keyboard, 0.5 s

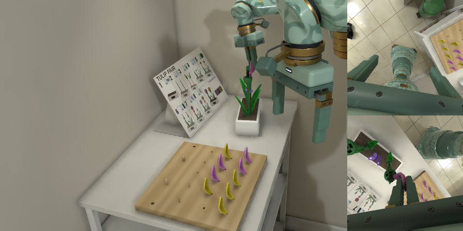R 260 509 1330, 15 97 -18, 60 -23 -77, 7. L 196 346 587, 0 100 0, -33 0 94, 110. Base. Camera 817, -5 47 88, 100 10 0

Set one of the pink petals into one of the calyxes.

R> f9 x3
